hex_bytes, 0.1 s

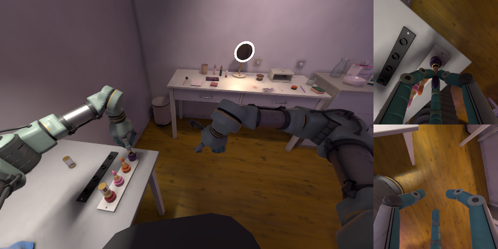R 82 437 392, -12 92 38, 83 -11 54, 49, tips 0 -33 146, 28 16 146, -28 17 146. L -265 483 436, 0 100 0, 52 0 86, 7, tips 0 11 145, 11 -6 145, -10 -6 145. Base. Camera 587, 0 64 77, 100 0 0

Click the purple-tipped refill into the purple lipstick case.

800800800800800800A718008008008008008008008008007FB7FB815800800800CD9800800800800800800800800800800800800
